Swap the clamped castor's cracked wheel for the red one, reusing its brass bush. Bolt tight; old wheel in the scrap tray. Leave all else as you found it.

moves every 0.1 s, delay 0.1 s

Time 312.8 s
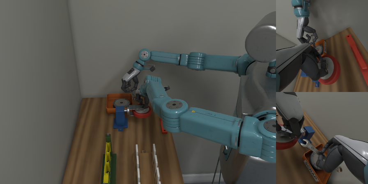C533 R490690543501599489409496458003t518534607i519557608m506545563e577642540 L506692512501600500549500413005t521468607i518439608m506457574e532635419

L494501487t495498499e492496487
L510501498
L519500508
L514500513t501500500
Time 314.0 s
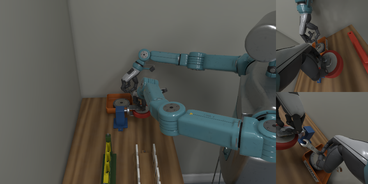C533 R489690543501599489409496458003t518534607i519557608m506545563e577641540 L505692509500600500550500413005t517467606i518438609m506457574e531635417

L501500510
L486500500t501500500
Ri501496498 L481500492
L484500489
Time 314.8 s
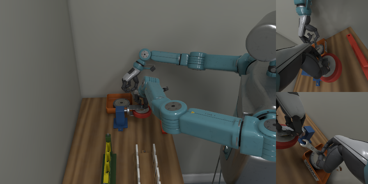C533 R490690544501599489409496458003t518534606i519557608m506545563e577641540 L505692511501600500549500413002t525465607i518439608m506457574e532635418

Lt489503499
Lt488504499
L493500494t487504499
L496500496t486504499e498496499
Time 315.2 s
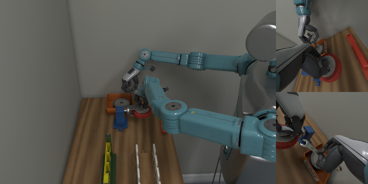C533 R490690543501599489409496458003t518534606i519557608m506545563e577641540 L504692509500600500550500413006t517468606i518439608m506457574e531635418

L505500503t494500499
L508500505t503499501
L508499504t506498501
Rt500504497 L506499502
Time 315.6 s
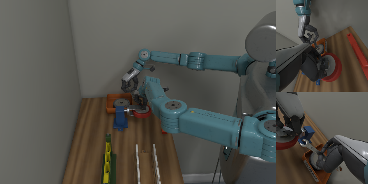C533 R490690543501599489409496458003t518534606i519557608m506545563e577641540 L506692511500600500549500413005t515468606i518439608m506457574e532634418

L503497502
L501496501
L499494500
L497493498
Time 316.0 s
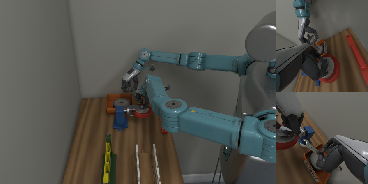C533 R490690543501599489409496458002t518534606i519557608m506545563e577641540 L507690511500600500549500413004t517467606i518439608m506457574e532634419

L494494496
L491496495
L491498495
L492499496
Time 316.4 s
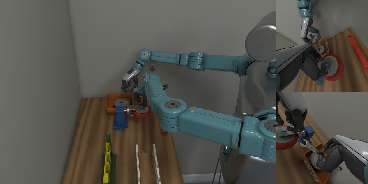C533 R490690543501599489409496458002t518534606i519557608m506545563e577641540 L504688509500600500549500413004t517467606i518439608m506457574e531633417

L496500497
hold
hold
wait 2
R503500497500503499500 L491495497
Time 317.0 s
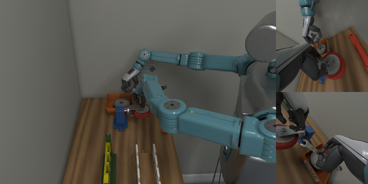C533 R490690543501599489409496458002t518534606i519557608m506545563e577641540 L503688509500600500549500413004t517467606i518439608m506457574e530633417

R508500493500507498500e517504517 L480489494
R513498487500509496500 L471483491
R516497482500510495500 L467480490
R515499482501510496500 L467481490
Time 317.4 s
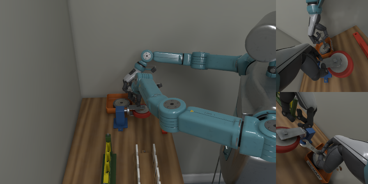C533 R494690539504599489405500468002t518534606i519557608m506545563e585643548 L494683506500600500549500413004t517467606i518439608m506457574e530630417

R511500486500508496500 L471484492
R506503492 L479488494
R503505497500502498500 L487492496
R501505499500501499500 L493496498
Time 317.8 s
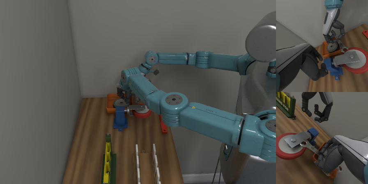C533 R498691534507599489403505477002t518534606i519557608m506545563e589644550 L483677503500600500549500413004t517467606i518439608m506457574e532628421

hold
hold
hold
L499500500500499500500
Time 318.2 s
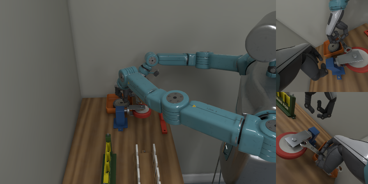C533 R498691534508599489403505477002t518534606i519557608m506545563e588644550 L482676502500600500549500413004t517467606i518439608m506457574e533627421

hold
hold
hold
R502500498501500500500
R503501495i500496499
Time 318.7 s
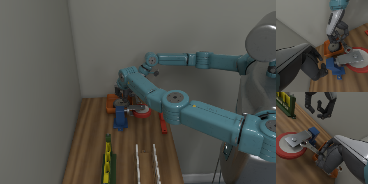C533 R498691534508599489403505477002t518534606i519557608m506545563e589644550 L482676502500600500550500413004t517467606i518439608m506457574e533627422

R503501495501500501500
R503501496
R502502497
R502502497
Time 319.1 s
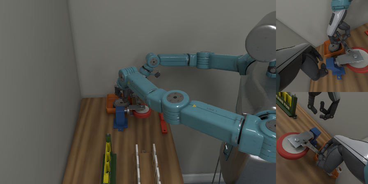C533 R499692532507599490403505477002t518534606i519558609m506545563e590645551 L482676502500600500550500413004t517467606i518439608m506457574e533627422

R502501496
R502500496
R502500496
R502500496
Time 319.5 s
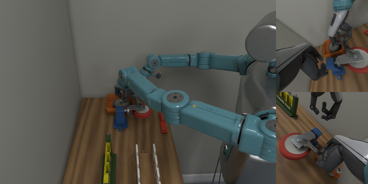C533 R500692531507599490403505477002t518534606i519558609m506545563e591645551 L482676502500600500550500413004t517467606i518439608m506457574e533627422

hold
hold
hold
hold
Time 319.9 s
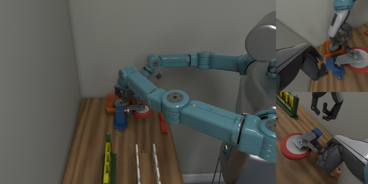C533 R500693530507599490403505478002t518535606i518558609m506545563e591645551 L482676502500600500550500413004t517467606i518439608m506457574e533627422

hold
hold
R501500498
hold
R501500498501501500500
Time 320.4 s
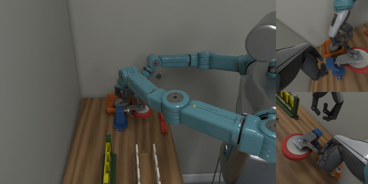C533 R501693529507599490403505477002t518535606i518558609m506545563e591645551 L482676502500600500550500413004t517467606i518439608m506457574e533627422

R501500497
R501500497500500500500t501503499i501495497
R501500498
R501500499
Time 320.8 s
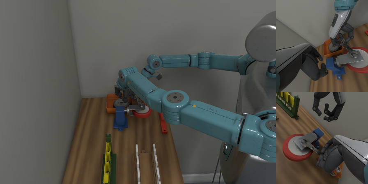C533 R501693528507599490403505478002t518534606i519558609m506545563e592645552 L482676502500600500550500413004t517467606i518439608m506457574e533627422

hold
hold
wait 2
R499500499500499500500
hold
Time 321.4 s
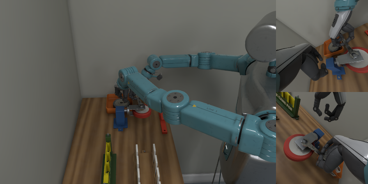C533 R501693528507599490403505478002t518534606i519558609m506545563e592645552 L482676502500600500550500413004t517467606i518439608m506457574e533627422

R500500499
R501500498
R502500498500501500500
R502499499500502500500
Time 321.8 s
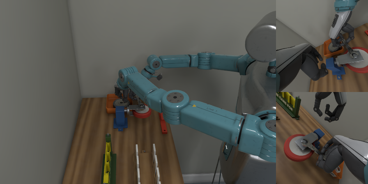C533 R501693528507599490403505477002t518534606i519558609m506545563e592645552 L482676502500600500550500413004t517467606i518439608m506457574e533627422

R501500500500502500500
hold
R500500500500501500500
hold
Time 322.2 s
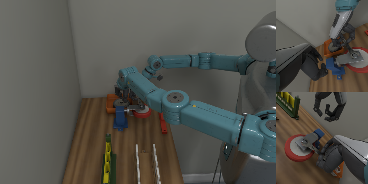C533 R502693528507599490402505479002t518534606i519558609m506545563e592646552 L482676502500600500550500413004t517467606i518439608m506457574e533627422

hold
Ri501494496
R501500501500501500500t501504498i501493496
R502499501500503501500t501505498
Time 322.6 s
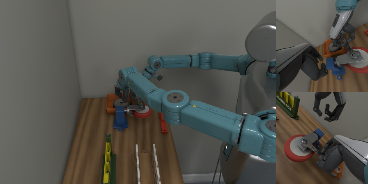C533 R502693528507599490402505480002t518534606i519557609m506545563e592646552 L482676502500600500550500413004t517467606i518439608m506457574e533627422

R503499501500505501500i501493496
R504500501500506501500
R505500501500507501500
R505500501500508501500
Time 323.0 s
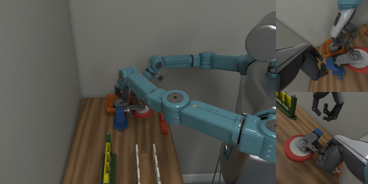C533 R503693528505599490401503487002t518534606i518557609m506545563e595646554 L482676502500600500550500413004t517467606i518439608m506457574e533627422

R506500501500509501500
R506500501500509500500
R506500500500508500500
R505500500500507500500
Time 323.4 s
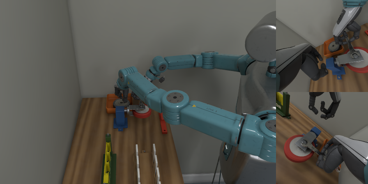C533 R505693528502599489400502500002t517534606i518557609m506545563e598646555 L482676502500600500550500413004t517467606i518439608m506457574e533627422

R505500500500506500500
R504500500500504500500
R504500500500503500500e502497502
R503500500500503499500
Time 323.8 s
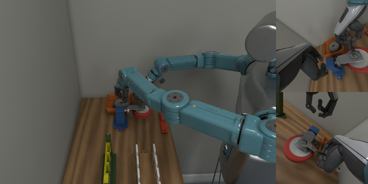C533 R506693528501599489400502507002t517534606i518558609m506545563e599646556 L481676502500600500550500413004t517467606i518439608m506457574e533627422

R503499500
R503499500500502500500
hold
hold
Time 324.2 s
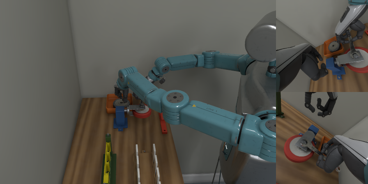C533 R507693528501599489401502511002t517534606i518558609m506545563e599646556 L481676502500600500550500413004t517467606i518439608m506457574e533627422

R501500500
hold
hold
R502500500500501500500
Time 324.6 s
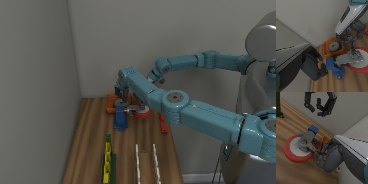C533 R507693528501599489401502511002t517534606i518558609m506545563e599646556 L482676502500600500550500413004t517467606i518439608m506457574e533627422

R503499500500502500500
R503499500500503500500
R503500500500503500500
Rt501503499
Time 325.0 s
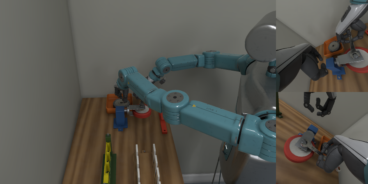C533 R507693528501599489401502514002t518535606i518558609m506545563e600646556 L481676502500600500550500413004t517467606i518439608m506457574e533627422

Rt501500500i501495496m500499501
Rm500499502
Rm500499503
hold
Rm500500502
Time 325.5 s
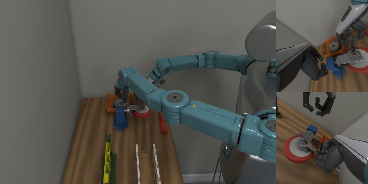C533 R508693528500599489401502515002t518535606i518558608m507544566e600646556 L481676502500600500550500413004t517467606i518439608m506457574e533627422

hold
Rm500500501
R503499500500501500500
hold
hold
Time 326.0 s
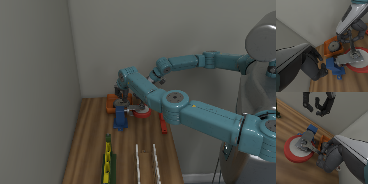C533 R508693528500599489401502516002t518535606i518559608m507544567e600646556 L481676502500600500550500413004t517467606i518439608m506457574e533627422

R502500500
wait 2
R502500500500501499500
R503500500500502499500
R503500500500502500500t499500500
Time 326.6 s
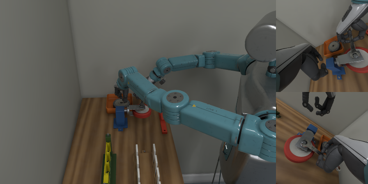C533 R508693528501599489402503518002t518535606i518559608m507544567e600646556 L481676502500600500550500413004t517467606i518439608m506457574e533627422

R503500500
R503500500500501500500
hold
R502500500
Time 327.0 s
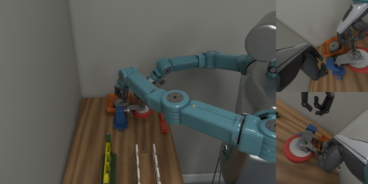C533 R508693528500599489402503520002t517535606i518559608m507544567e600646556 L481676502500600500550500413004t517467606i518439608m506457574e533627422

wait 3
R503499500501501500500
R503499500501502500500
R503500500500502500500
hold
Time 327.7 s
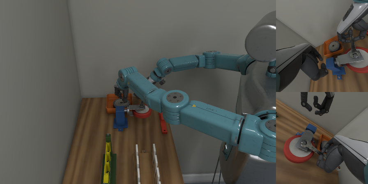C533 R509693528500599489402502522002t517535606i518559608m507544567e600646556 L481676502500600500550500413004t517467606i518439608m506457574e533627422

hold
hold
R503500500
R503500500500501500500
R503500500500502500500t501501499i501495498
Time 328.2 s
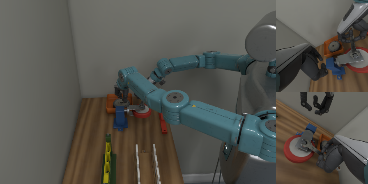C533 R509693528500599489403502523002t517535606i518559608m507544567e601647556 L481676502500600500550500413004t517467606i518439608m506457574e533627422

R503499500
R503499500500501500500
Ri501494497
Rt500501500
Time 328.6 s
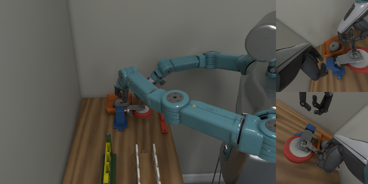C533 R509693528499599489403502525001t518536605i518559609m507544567e601647556 L481676502500600500550500413004t517467606i518439608m506457574e533627422

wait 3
R501499500
hold
hold
R501500500
hold
